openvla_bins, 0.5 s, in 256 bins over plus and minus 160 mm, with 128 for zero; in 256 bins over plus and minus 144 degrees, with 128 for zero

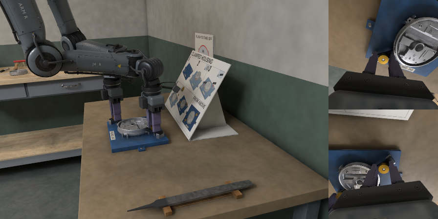R -37 61 959, 4 94 33, 44 28 -85, 34. L -195 25 1073, 4 94 34, 44 28 -85, 33. Base. Camera 431, -5 -94 -34

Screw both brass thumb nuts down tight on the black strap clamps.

128 128 128 127 99 118 91 128 128 128 126 98 117 90 128 128 128
